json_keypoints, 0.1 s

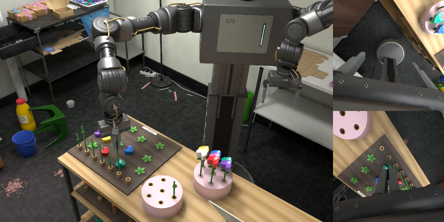R 537 -487 197, 0 0 -100, 50 -87 0, 6. L 364 130 321, 0 0 -100, 0 -100 0, 110. Camera 1430 -232 1043, -80 -6 -60, -8 100 0
{"right": {"points": [537.3, -487.6, 316.8, 531.1, -476.4, 196.8, 543.8, -498.6, 196.8]}, "left": {"points": [364.2, 129.9, 440.8, 364.2, 64.9, 320.8, 364.1, 194.9, 320.7]}}

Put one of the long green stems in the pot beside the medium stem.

{"right": {"points": [571.7, -447.4, 347.5, 565.0, -436.3, 227.5, 578.0, -458.9, 227.5]}, "left": {"points": [364.6, 130.9, 440.5, 364.7, 65.7, 320.6, 364.4, 195.7, 320.5]}}
